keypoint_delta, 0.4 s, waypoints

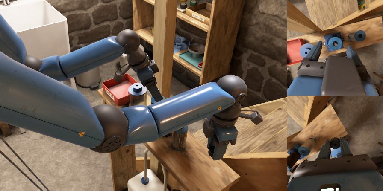R 210 624 518, 0 100 0, 18 0 -98, 32. L 43 598 775, 41 91 8, 19 0 -98, 82. Base. Camera 781, 0 63 78, 100 0 0

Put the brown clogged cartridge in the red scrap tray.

R500500500505499470493499532 L515562502502500499502501499 B500500500
